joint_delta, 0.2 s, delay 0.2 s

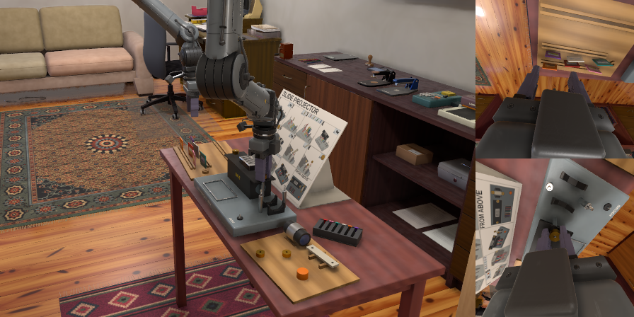R joints -17 16 -34 92 -9 -68 111, 226 -127 119, 0 0 -100, -91 -41 0, 22. L joints 8 62 -56 94 -45 -30 82, 268 398 171, 0 0 -100, -27 -96 0, 59. Torso joints 729. Base. Camera -540 -1175 718, 50 77 -39, 84 -54 1

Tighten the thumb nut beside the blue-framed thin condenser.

R444401570499718501706479 L500501500502499500501500 T499 B500500500
